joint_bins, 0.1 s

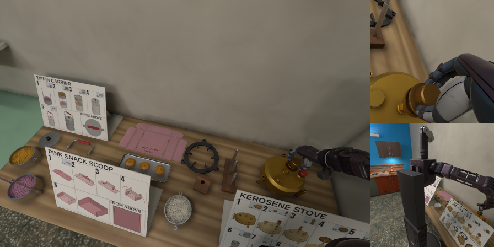R joints 55 78 -107 72 -11 17 90, 394 -475 178, 0 0 -100, 96 29 0, 30, tips 13 17 104, 20 59 105, 5 60 105, -8 34 51, -18 33 46. Torso joints 922. Base. Camera 125 -11 817, 62 -5 -78, -8 -100 0

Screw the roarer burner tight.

128 128 128 128 128 128 128 45 129 135 125 128 125 127 128 124 126 128 128 128 128 128 128 128 128 128 128
